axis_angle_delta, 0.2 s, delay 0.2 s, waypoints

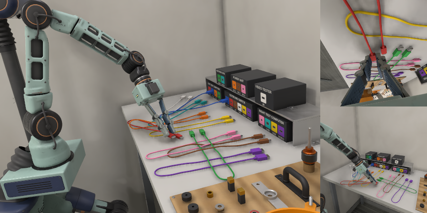R 460 -24 39, 33 -49 -81, 83 56 0, 15. Base. Camera 464 -976 444, -2 95 -32, 99 -3 -14

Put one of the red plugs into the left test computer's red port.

position: 3.2 7.9 2.0; rotation: -0.01 0.02 1.00 9.8; gripper: 0.0
base: 0.0 -0.1 0.0
